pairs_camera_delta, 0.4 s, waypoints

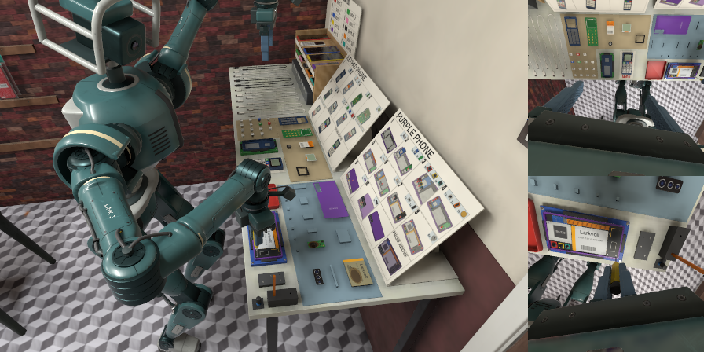R -19 157 861, 2 76 65, 48 56 -67, 13. L 10 -385 1025, 2 76 65, -11 65 -75, 110. Base. Camera 776, -2 -76 -65

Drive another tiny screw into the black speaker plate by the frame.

R: position x=+0 y=-2 z=-4 rotation rx=-0.2 ry=+0.0 rz=+0.1 grip=-13 | L: position x=+0 y=+0 z=+0 | base forward=+0 left=+0 turn_left=+0.0
